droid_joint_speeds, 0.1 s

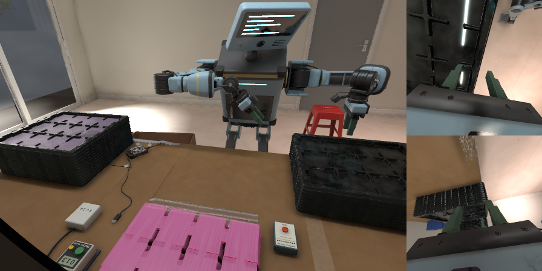R joints 127 27 -89 124 87 -49 11, 386 72 184, 2 67 -74, -100 3 -1, 56. L joints 129 91 -85 127 97 -99 -57, 362 431 159, -1 -1 -100, -100 5 0, 55. Torso joints 315. Camera 1316 62 560, -86 -24 -45, -25 97 -3

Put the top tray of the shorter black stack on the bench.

[-0.16, -0.76, -0.07, -0.27, -0.81, 0.18, 0.76, 0.49, -0.06, 0.18, -0.07, -0.18, -0.12, 0.08, -0.37, 0.50, 0.000]
